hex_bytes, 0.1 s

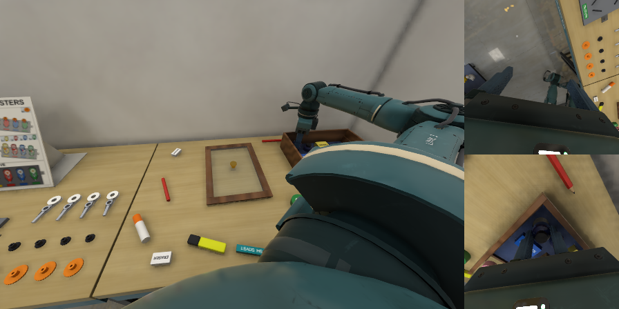R 279 378 541, 0 100 0, 41 0 91, 34. L -594 149 -121, 0 100 0, 54 0 84, 110. Base. Head -45 39. Camera 435, 0 64 77, 100 0 0

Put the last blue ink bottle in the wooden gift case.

7FE800812800800800BEA800800800800800800000800800800800800
